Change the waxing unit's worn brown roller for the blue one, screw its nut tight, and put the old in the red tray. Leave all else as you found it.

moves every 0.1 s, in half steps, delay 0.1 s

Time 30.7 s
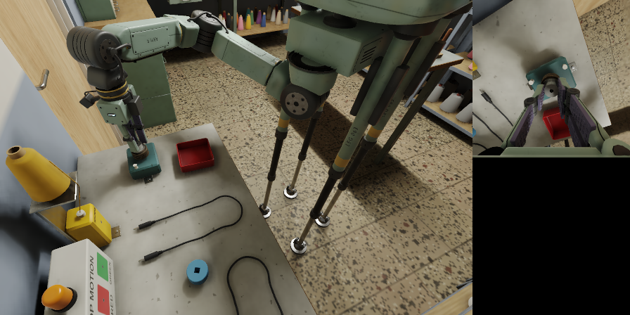C547 R433607361500600500495500600023e475565438

R498500500500386502500
R498500500500386500500e502496500
R498500500500386500500
R498500500500388502500e500504502
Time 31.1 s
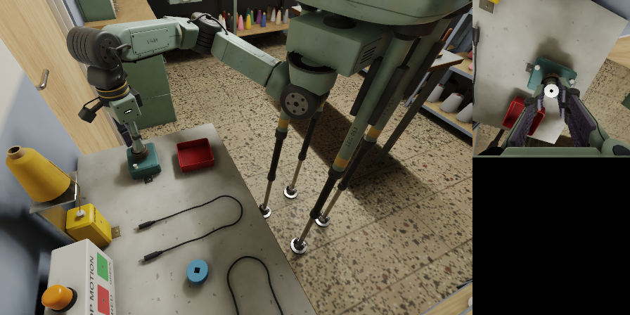C547 R433607361501600500423500564023e475565438

R499500498500388502500e504490501
R499500498500386502500
R499500498500388500500e496508499
R499500498500386500500e502496500
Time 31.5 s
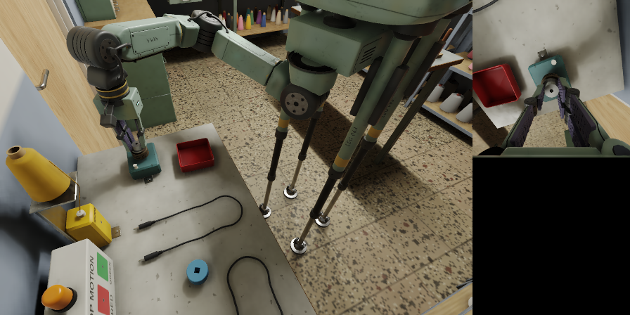C547 R433607361500600500401500487023e475565438

R499500498500386502500
R500498498500388500500e500500500
R500498498500388500500e502494500
R500498498500386500500
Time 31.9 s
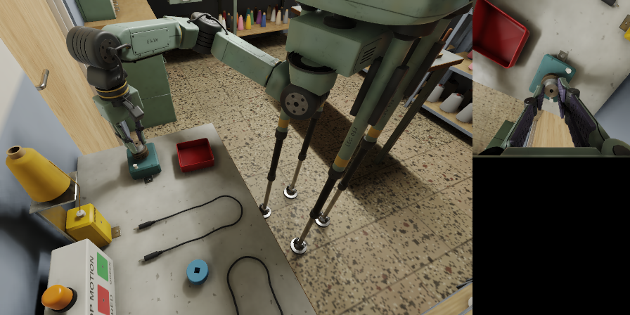C547 R433607361500600500443500418023e475565438

R500498498500386500500e502494500
R500498498500388500500e502494500
R500498498500386500500
R500498498500388500500
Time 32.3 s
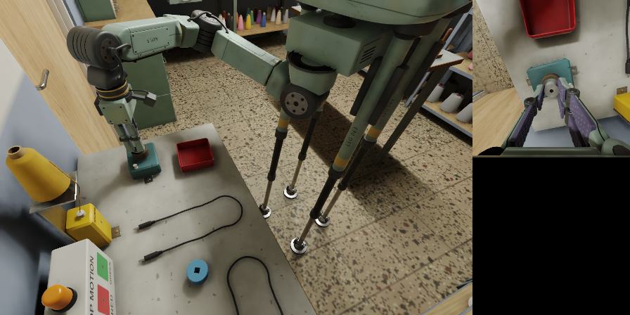C547 R432607361500600500523500403023e475565438

R500498498500396500500
R500498498500432500500
R502498499500474500500
hold
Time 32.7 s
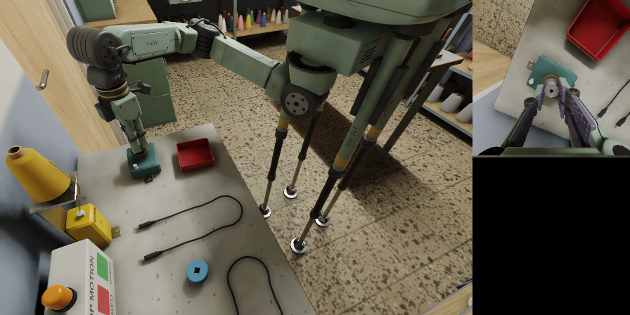C547 R432607361500600500580500440023e474570438

hold
R500498498500500500510
hold
hold
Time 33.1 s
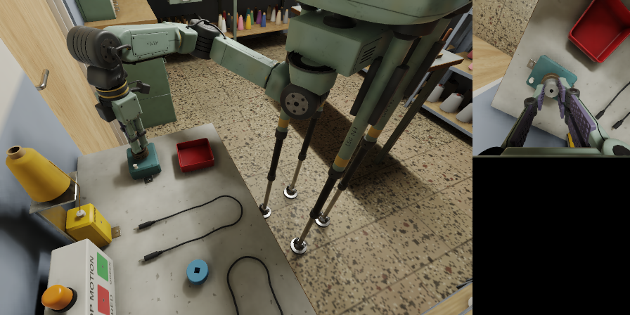C547 R432607361500600500581500442024e474570438

hold
R501502502500508500500
R501502502500542500500
R500500500500576498500e508478502
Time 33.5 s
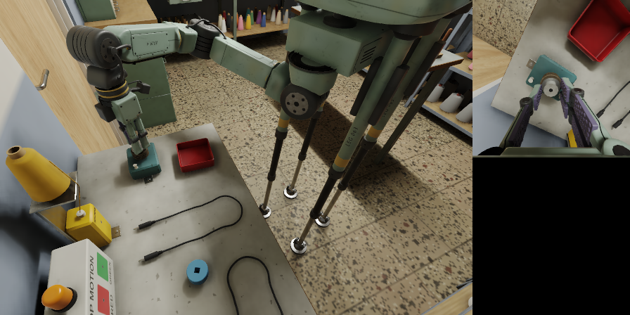C547 R433606361500600500580500440033e474570438

R498500500500592500500
R500500500500598500500
R502500500500598500500
R500500500500598500500
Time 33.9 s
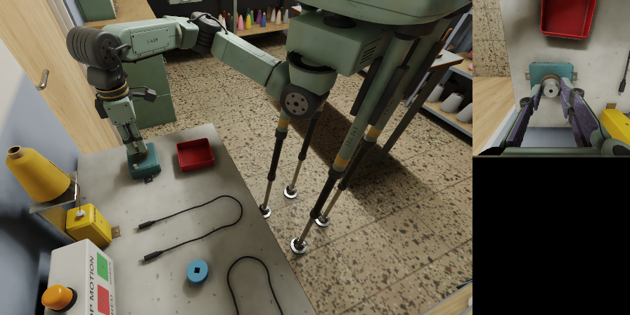C547 R433607361500600500530500405033e475565438

R500500500498596500500
R498500500498596500500
R500500500500598500500e515466500
R500500500500596500500
